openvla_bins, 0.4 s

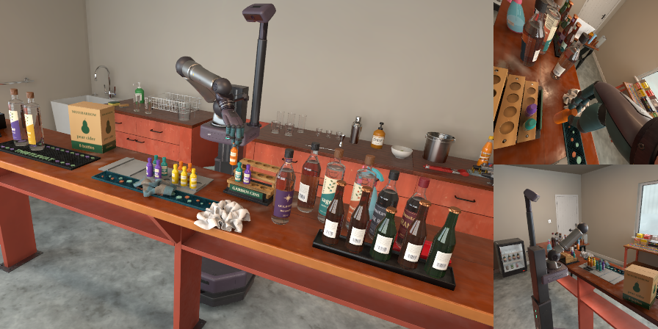R -47 -89 1426, -9 93 36, 52 35 -78, 9, tips 15 33 125, 24 57 126, 6 58 125, -10 42 57, -22 41 52. Base. Camera 674, 9 -93 -35

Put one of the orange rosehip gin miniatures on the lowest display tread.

177 147 146 130 113 123 0 128 128 128 128 128 128 128 128 128 128 128 128 128 128 128 128 128 128
